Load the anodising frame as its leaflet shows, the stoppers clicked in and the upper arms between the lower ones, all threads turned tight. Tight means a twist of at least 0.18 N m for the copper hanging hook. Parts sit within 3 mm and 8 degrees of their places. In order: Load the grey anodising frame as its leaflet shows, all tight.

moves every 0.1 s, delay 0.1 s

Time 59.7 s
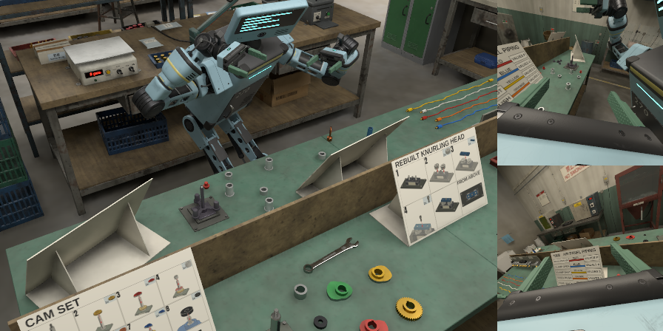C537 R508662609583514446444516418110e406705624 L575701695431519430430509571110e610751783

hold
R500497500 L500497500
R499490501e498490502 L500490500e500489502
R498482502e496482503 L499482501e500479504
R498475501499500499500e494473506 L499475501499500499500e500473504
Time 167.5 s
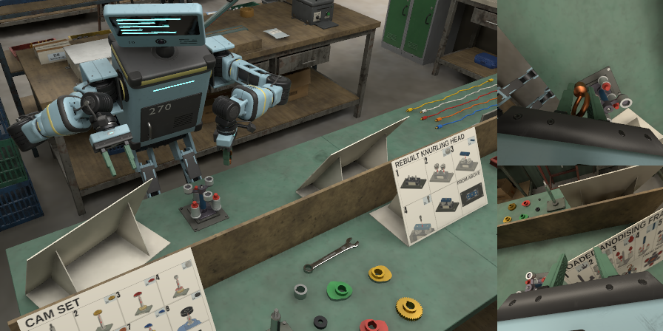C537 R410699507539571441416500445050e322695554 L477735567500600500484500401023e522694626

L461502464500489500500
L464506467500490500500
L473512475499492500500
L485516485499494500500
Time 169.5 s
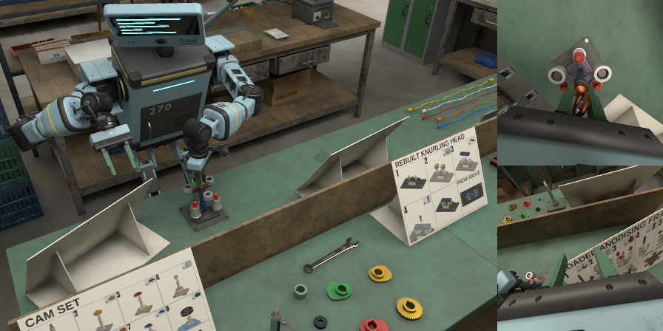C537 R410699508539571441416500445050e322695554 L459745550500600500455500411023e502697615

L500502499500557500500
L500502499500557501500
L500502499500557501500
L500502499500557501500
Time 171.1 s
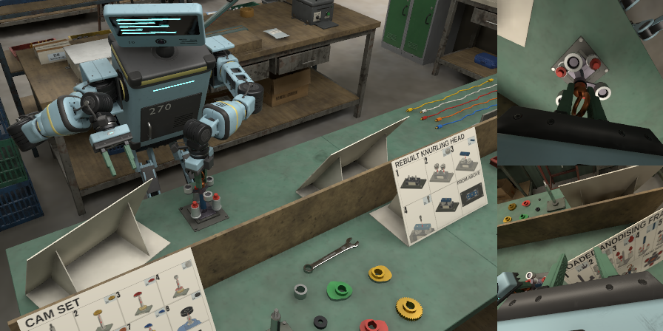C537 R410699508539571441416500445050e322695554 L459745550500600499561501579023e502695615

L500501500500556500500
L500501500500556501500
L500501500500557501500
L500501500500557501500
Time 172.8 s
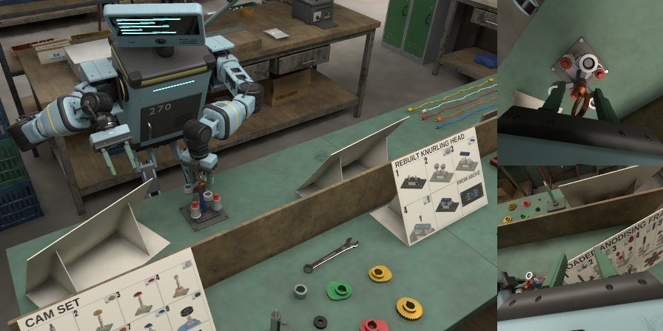C537 R410699507539571441416500445050e322695554 L459745550500600500594500465052e502695615

L500500500500446500500
L500500500500441500500
L500500500501440500500
L500500500501440500500
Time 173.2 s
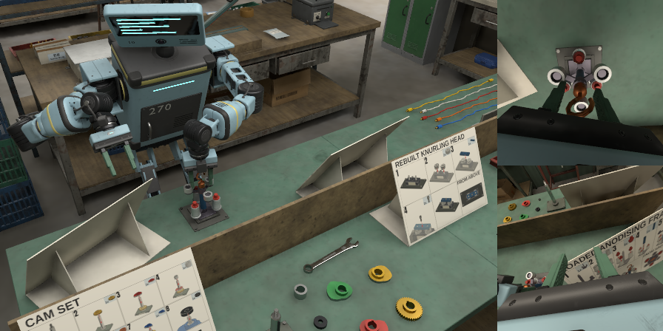C537 R410699508539571441416500445050e322695554 L459745550499600500589501545052e502695615

L500500500500440499500
L500500500500440499500
L500500500500440499500
L500500500500440500500
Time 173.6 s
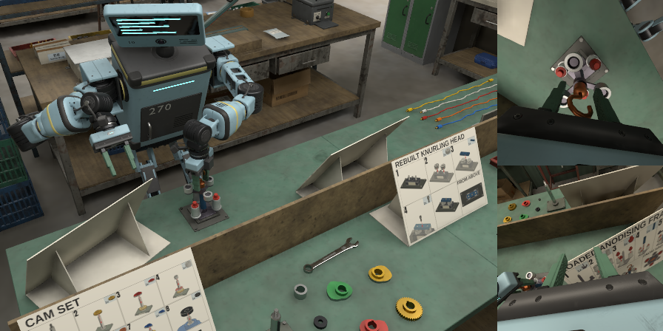C537 R410699508539571441416500445050e322695554 L459745550500600500521500598052e502695615

L500500500500441500500
L500500500500441500500
L500500500500440499500
L500499500500440499500
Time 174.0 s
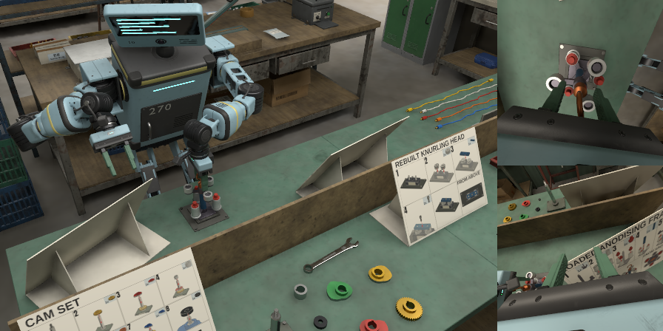C537 R410699507539571441416500445050e322695554 L459745550500600500438500578052e502695615

L500499500500440500500
L500500500500441500500
L500501500500441500500
L500500500501440499500
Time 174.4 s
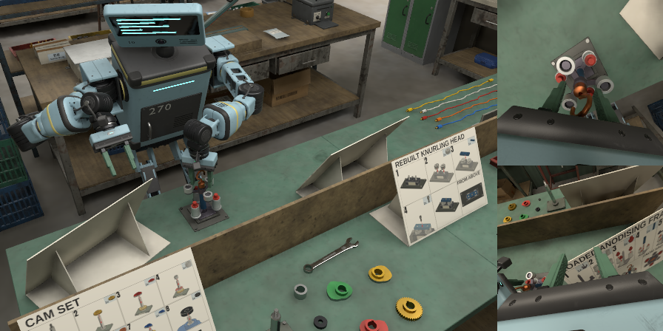C537 R410699508539571441416500445050e322695554 L459745550500600499400500502052e502696615

L500500500501440499500
L499500499500440500500
L500500500500440500500
L500500500500440499500
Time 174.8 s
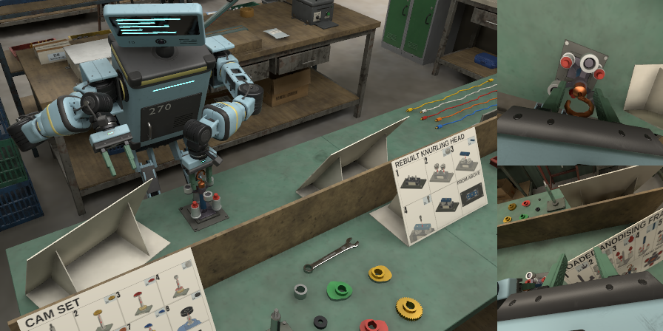C537 R410699507539571441416500445050e322695554 L459745550499600500436499423052e502696615

L500500500500440499500
L500500500500441500500
L500500500501441500500
L500500500501440500500
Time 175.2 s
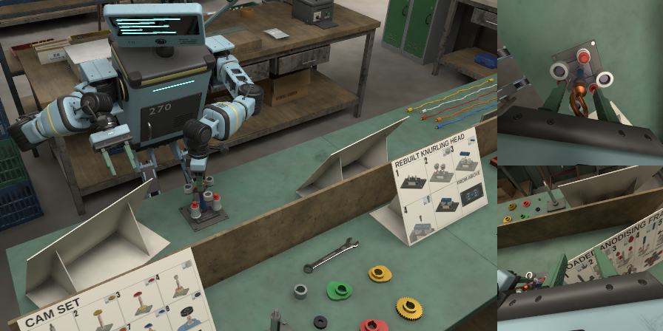C537 R410699508539571441416500445050e322695554 L459745550500600500519500402052e502697614

L500500500500453499500
L500500500500477499500
L500500500500494500500
hold
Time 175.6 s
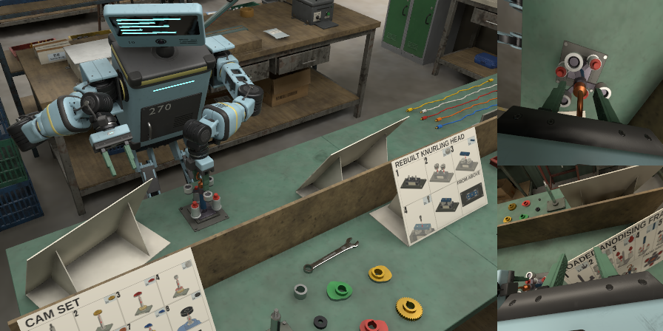C537 R410699507539571441416500445050e322695554 L459745550500600500558500419052e502697614

hold
L500500501500501500460
L500500500500500500460
L500500500500500500460
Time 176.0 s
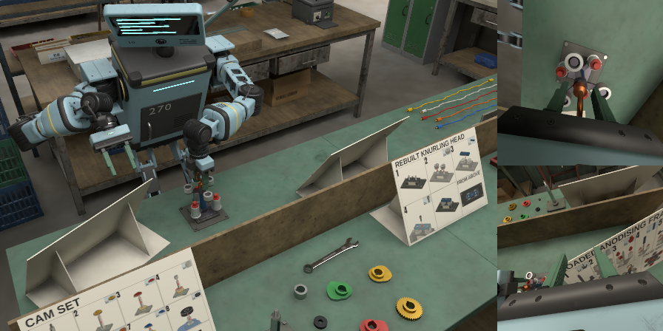C537 R410699508539571441416500445050e322695554 L459745550500600500558500418029e502697615

L500500500500500500471
hold
hold
L500500500500512500500
L500500500500534500500
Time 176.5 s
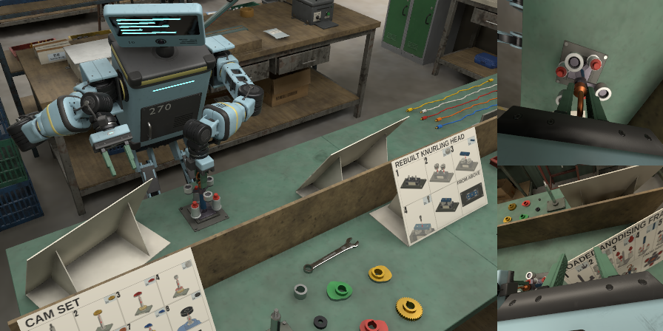C537 R410699508539571441416500445050e322695554 L459745550500600499556500417023e502697615

L500500500500550500500
L500500500500555501500
L500500500500556501500
L500500500500556501500
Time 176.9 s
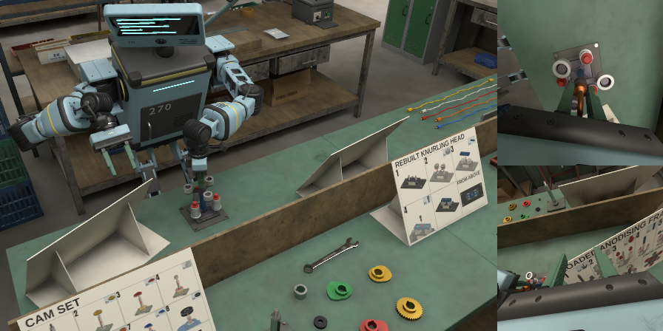C537 R410699507539571441416500445050e322695554 L459745550500600500488500401023e502696615

L500500500500556500500
L500500500500555500500
L500500500500555501500
L500500500500555501500
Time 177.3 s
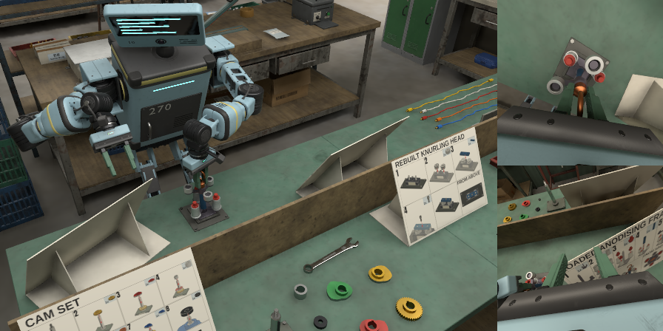C537 R410699507539571441416500445050e322695554 L459745550500600500419500441023e502696614

L500500500500556501500
L500500500499556501500
L500500500499556501500
L500500500500555501500
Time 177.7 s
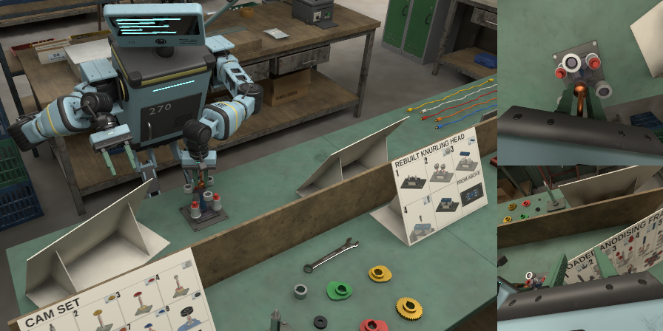C537 R410699507539571441416500445050e322695554 L459745550500600500402500520023e502695615

L500500500500556501500
L500500500500556501500
L500500500500556501500
L500500500500555501500
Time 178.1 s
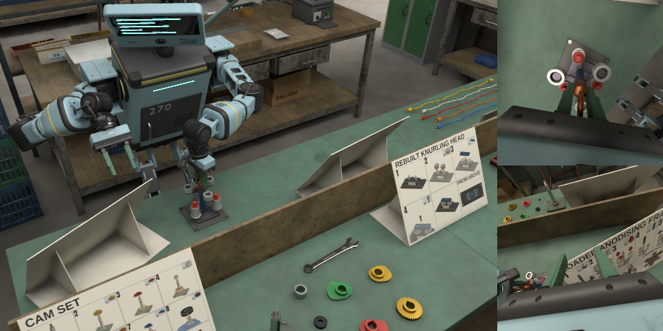C537 R410699508539571441416500445050e322695554 L459745550500600499448501585023e502695615

L500500500501555501500
L500500500501556501500
L500500500500556501500
L500500500500555501500
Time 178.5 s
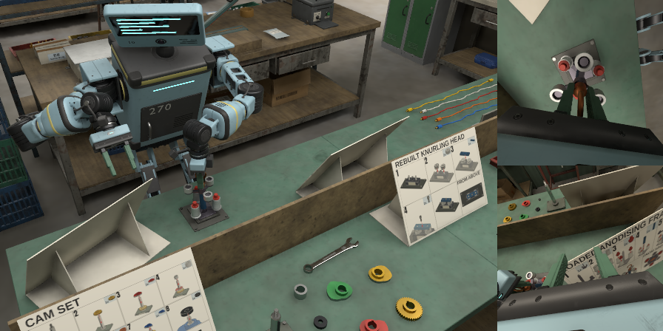C537 R410699508539571441416500445050e322695554 L459745550500600499528501596023e502695615

L500500500500555500500
L500500500500556500500
L500500500500556500500
L500500500500556500500
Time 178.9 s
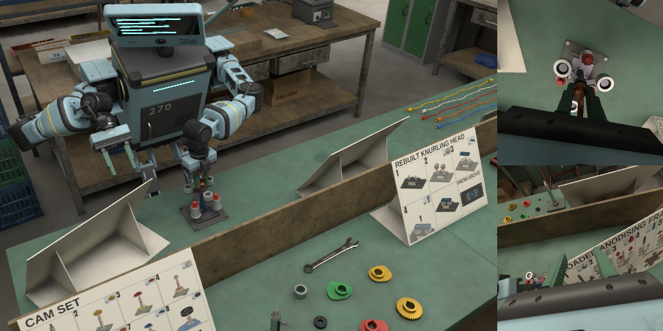C537 R410699507539571441416500445050e322695554 L459745550500600500589500545023e502694615

L500500500500555501500
L500500500500555501500
L500500500500543501500
L500500500500522501500
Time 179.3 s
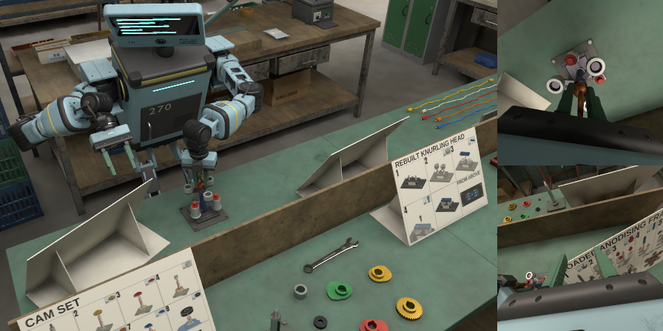C537 R410699507539571441416500445050e322695554 L459745550500600500595500467023e502694615

hold
hold
L500500500500500501529
hold
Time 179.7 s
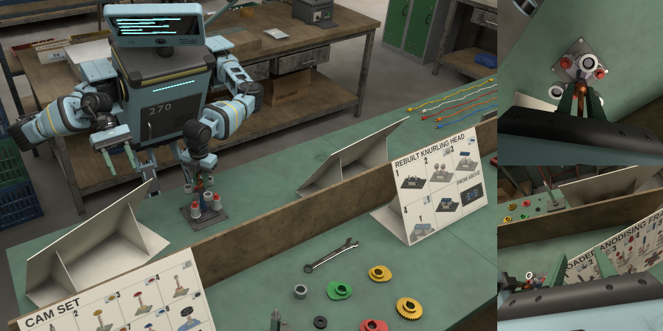C537 R410699507539571441416500445050e322695554 L459745550500600500590500457023e502694615

hold
hold
L500500500500496500500
L500500500500475499500
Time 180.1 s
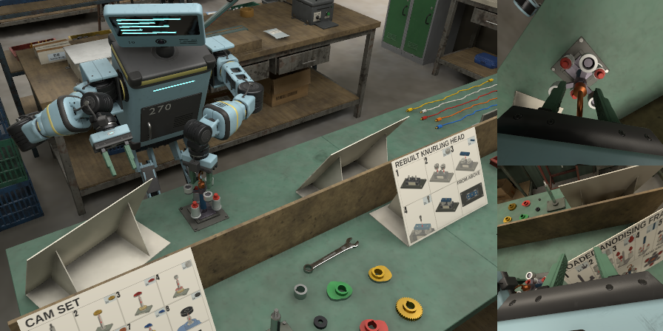C537 R410699507539571441416500445050e322695554 L459745550499600500591500458052e502694615

L500500500500453499500
L500500500500442500500
L500500500500441500500
L500500500501441500500
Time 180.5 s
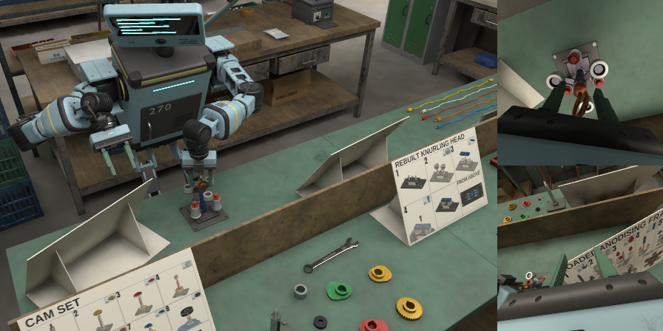C537 R410699507539571441416500445050e322695554 L459745550500600499597500524052e502694615

L500500500501440500500
L500500500500440500500
L500500500500440499500
L500500500500440499500
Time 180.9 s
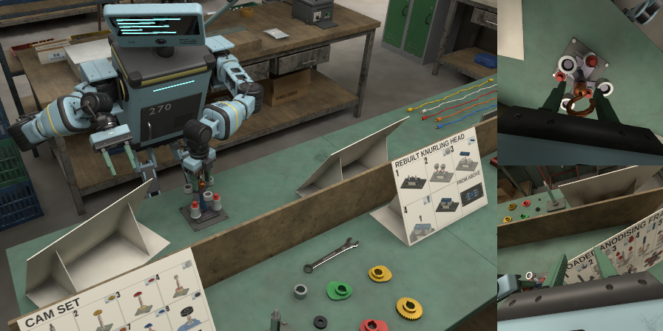C537 R410699507539571441416500445050e322695554 L459745550500600500543500590052e502695615

L500500500500440499500
L500500500500440500500
L500500500500440500500
L500500500500440500500
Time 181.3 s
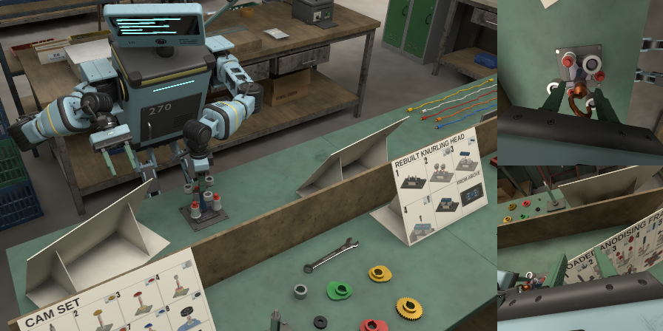C537 R410699507539571441416500445050e322695554 L459745550500600500457500590052e502695615

L500500500500441499500
L500500500500440499500
L500500500500440500500
L500500500500440500500
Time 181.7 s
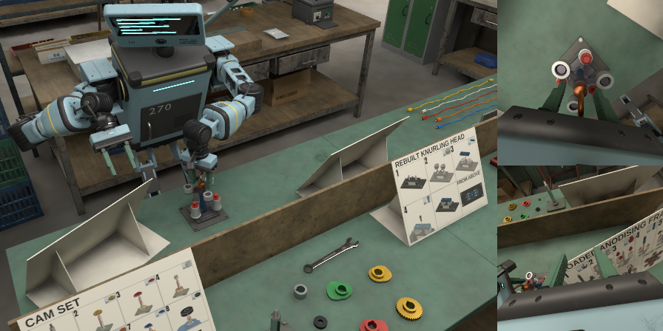C537 R410699507539571441416500445050e322695554 L459745550500600500403500524052e502695615

L500500500501441500500
L500500500501440499500
L500500500500440499500e499505500
L500500500500441499500
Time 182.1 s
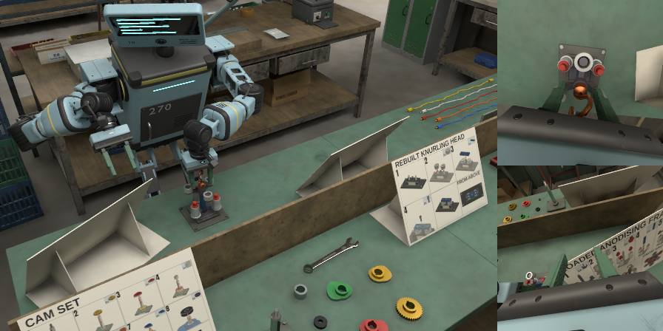C537 R410699507539571441416500445050e322695554 L459745550500600500420500440052e502696615

L500501500500440500500
L500500500500440500500
L500500500500441499500
L500500500501441499500
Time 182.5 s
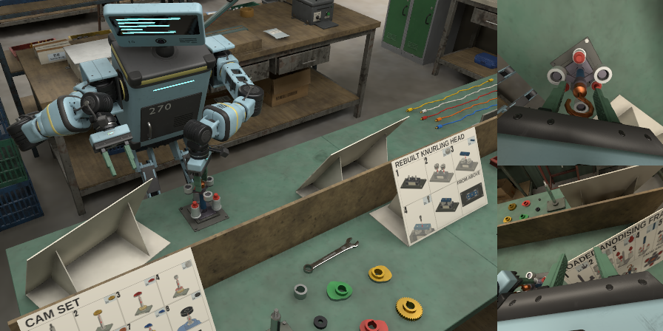C537 R410699507539571441416500445050e322695555 L459745550500600499496499400052e502698615

L499500500501444500500
L500500500500464500500
hold
L500500500500498500500
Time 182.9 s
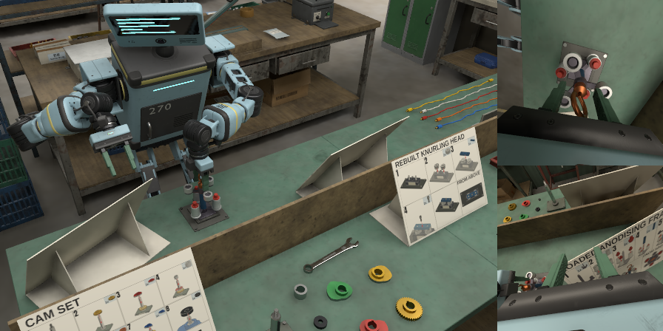C537 R410699507539571441416500445050e322695555 L459745550500600500557500418052e502698615

hold
hold
L500500500500501500460
L500500500500500500460
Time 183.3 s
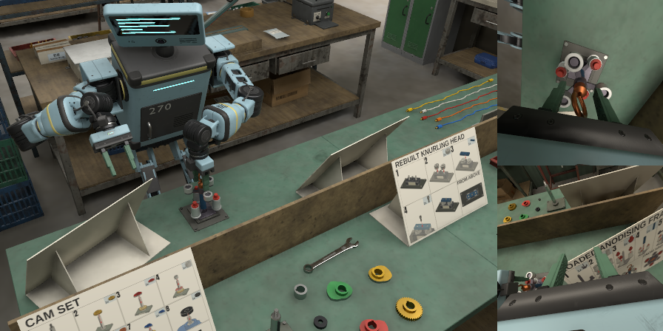C537 R410699507539571441416500445050e322695555 L459745550500600500557500418051e502698614

L500500500500500500460
L500500500500500500471
hold
hold
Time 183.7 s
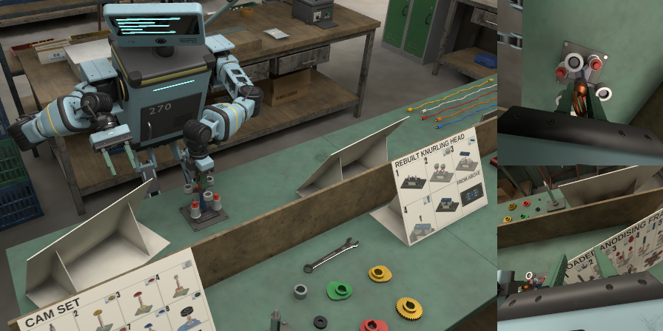C537 R410699507539571441416500445050e322695555 L459745550500600500557500418023e502698614

L500500500500504500500
L500500500500523500500
L500500500500543500500
L500500500500553501500
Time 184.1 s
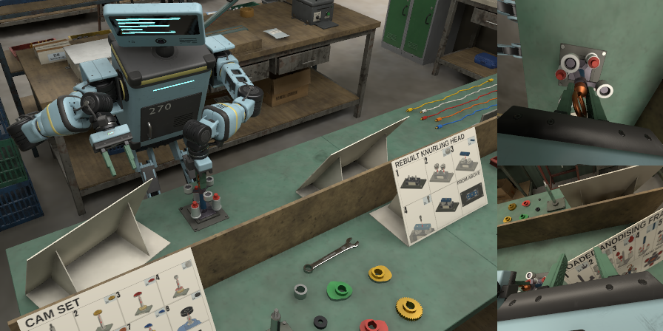C537 R410699508539571441416500445050e322695555 L459745550500600500528500404023e501698614

L501500500500556501500
L501500500500556501500
L500500500500555501500
L500500500500555501500
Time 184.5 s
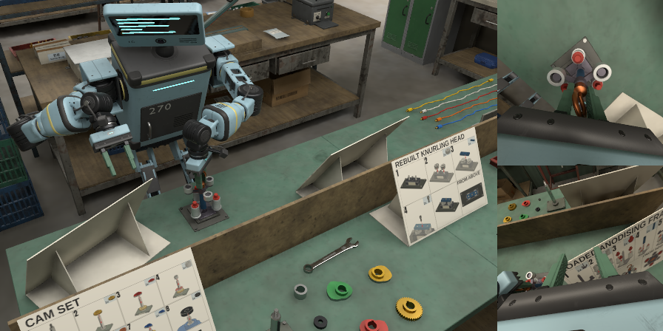C537 R410699508539571441416500445050e322695555 L459745550501600500449500414023e502697614

L500500500500556501500
L500500500500556502500
L500500500500555502500
L500500500500555501500
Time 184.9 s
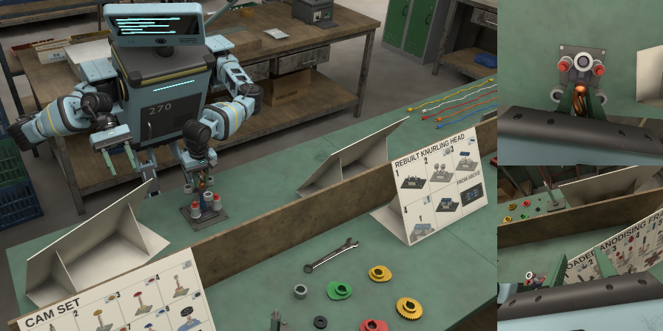C537 R410699507539571441416500445050e322695555 L459745550501600499402501479023e502696615

L500500500500556501500
L500500499501556502500
L500500500501555501500
L499501500500555501500
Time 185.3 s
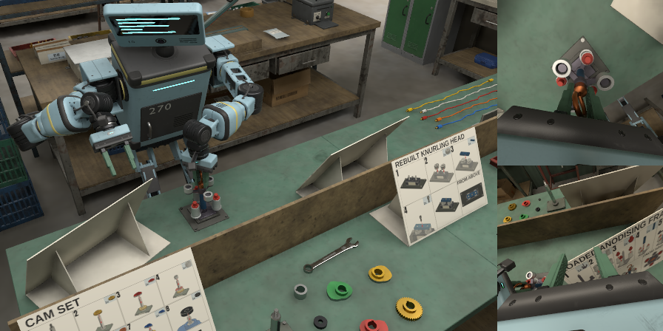C537 R410699508539571441416500445050e322695555 L459745550500600499418501557023e502696615

L499501500501556501500
L500500500501556501500
L499500500501555501500
L500500500501555500500
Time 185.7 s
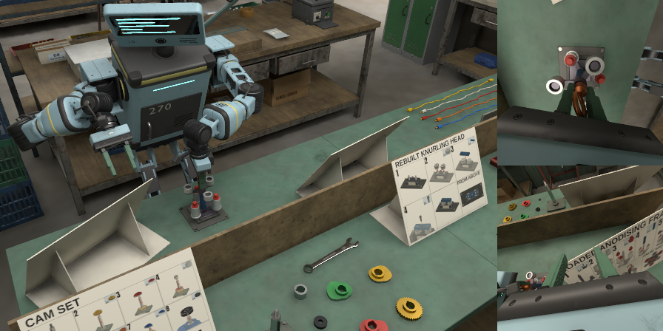C537 R410699508539571441416500445050e322695555 L459746550500600499486501599023e502695615

L500501500501556500500
L500501500501556500500
L500500500501556500500
L500500500501555500500
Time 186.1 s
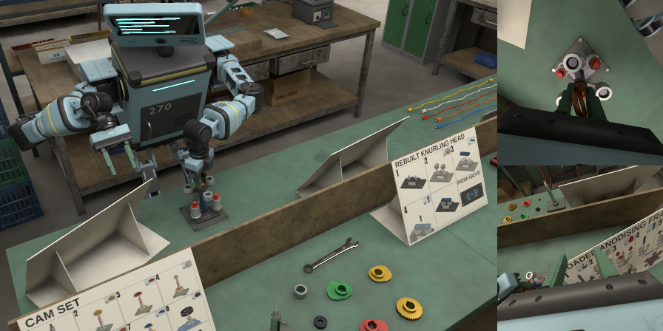C537 R410699508539571441416500445050e322695555 L459746550500600499564501577023e502695615

L500500500501555500500
L500500500501556500500
L500500500501556500500
L500500500500555500500
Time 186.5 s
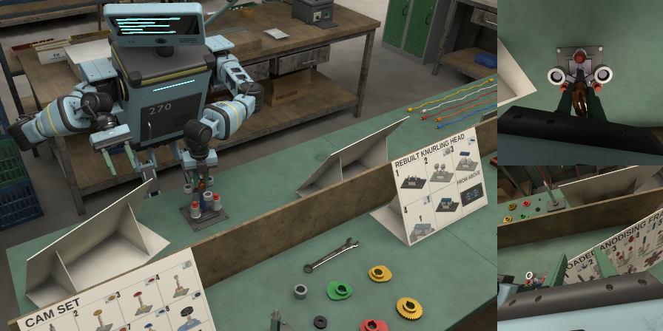C537 R410699508539571441416500445050e322695555 L459746550499600499600501506023e502695615

L500500500500551500500
L500500500500533500500
hold
hold
